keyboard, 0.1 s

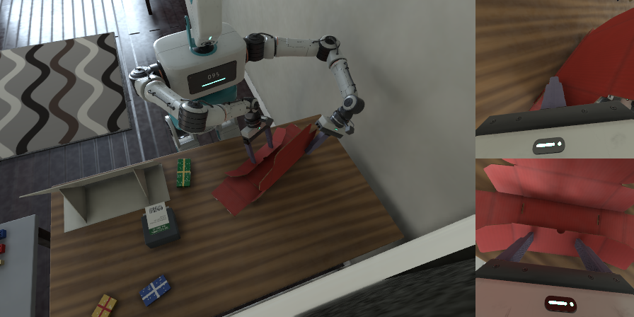R 147 1001 650, 29 91 -29, -70 0 -71, 110. L 338 922 614, -48 84 -27, -85 -51 -9, 0. Base. Camera 1042, 3 85 52, 100 -3 0

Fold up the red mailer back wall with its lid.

L> a12 f4 w9 q1 l1
